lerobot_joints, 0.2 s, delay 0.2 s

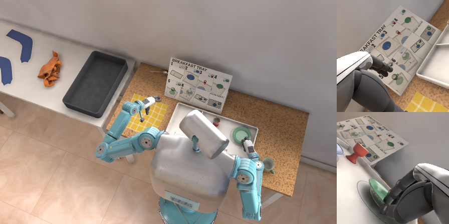R joints -23 22 1 105 103 -24 -88, 381 -229 32, 54 30 -78, 68 39 62, 1, tips 17 33 124, 21 50 124, 4 48 123. L joints -35 47 38 132 73 -53 -18, 348 371 192, 23 -11 -97, -88 40 -26, 96, tips 15 12 123, 21 -106 124, 4 -106 125. Torso joints 370. Base. Camera -419 -98 1847, 41 20 -89, 36 -93 -4
{"right_j1.pos": -22.6, "right_j2.pos": 22.1, "right_j3.pos": 1.0, "right_j4.pos": 105.3, "right_j5.pos": 102.8, "right_j6.pos": -24.0, "right_j7.pos": -88.3, "right_grip.pos": 1, "right_thumb_x.pos": 17.2, "right_thumb_y.pos": 32.6, "right_thumb_z.pos": 124.2, "right_index_x.pos": 20.6, "right_index_y.pos": 49.8, "right_index_z.pos": 124.4, "right_middle_x.pos": 3.8, "right_middle_y.pos": 48.3, "right_middle_z.pos": 122.5, "left_j1.pos": -35.4, "left_j2.pos": 47.1, "left_j3.pos": 37.6, "left_j4.pos": 131.6, "left_j5.pos": 73.3, "left_j6.pos": -52.6, "left_j7.pos": -17.6, "left_grip.pos": 100, "left_thumb_x.pos": 15.1, "left_thumb_y.pos": 12.0, "left_thumb_z.pos": 123.1, "left_index_x.pos": 21.2, "left_index_y.pos": -105.6, "left_index_z.pos": 124.2, "left_middle_x.pos": 4.1, "left_middle_y.pos": -106.2, "left_middle_z.pos": 125.3, "t1.pos": 369.6, "forward.pos": 0.0, "left.pos": 0.0, "turn_left.pos": 0.0}

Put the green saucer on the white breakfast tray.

{"right_j1.pos": -22.5, "right_j2.pos": 22.6, "right_j3.pos": 0.7, "right_j4.pos": 105.4, "right_j5.pos": 102.3, "right_j6.pos": -23.6, "right_j7.pos": -87.4, "right_grip.pos": 10, "right_thumb_x.pos": 16.6, "right_thumb_y.pos": 28.7, "right_thumb_z.pos": 123.1, "right_index_x.pos": 20.6, "right_index_y.pos": 57.4, "right_index_z.pos": 124.3, "right_middle_x.pos": 3.4, "right_middle_y.pos": 56.7, "right_middle_z.pos": 123.0, "left_j1.pos": -35.4, "left_j2.pos": 47.1, "left_j3.pos": 37.6, "left_j4.pos": 131.7, "left_j5.pos": 73.3, "left_j6.pos": -52.6, "left_j7.pos": -17.6, "left_grip.pos": 100, "left_thumb_x.pos": 15.1, "left_thumb_y.pos": 11.9, "left_thumb_z.pos": 123.1, "left_index_x.pos": 21.2, "left_index_y.pos": -105.6, "left_index_z.pos": 124.3, "left_middle_x.pos": 4.1, "left_middle_y.pos": -106.2, "left_middle_z.pos": 125.3, "t1.pos": 369.5, "forward.pos": -0.1, "left.pos": -0.2, "turn_left.pos": 0.0}
